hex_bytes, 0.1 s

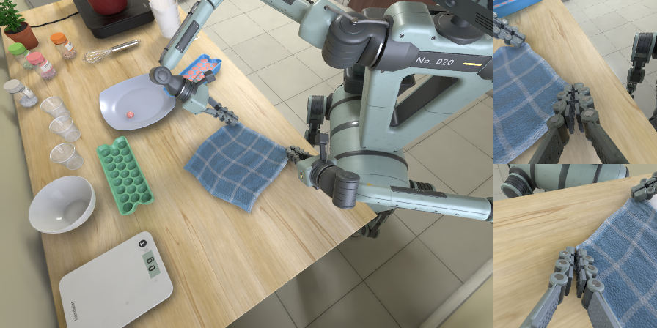R -61 605 526, 72 69 -2, -3 0 -100, 4. L 118 607 399, -30 57 76, 93 1 36, 2. Camera 1378, -2 86 51, 100 2 0

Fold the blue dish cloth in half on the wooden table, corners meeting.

83182A7A57EA80E85DF338427D57AF81E80E7AEFFF
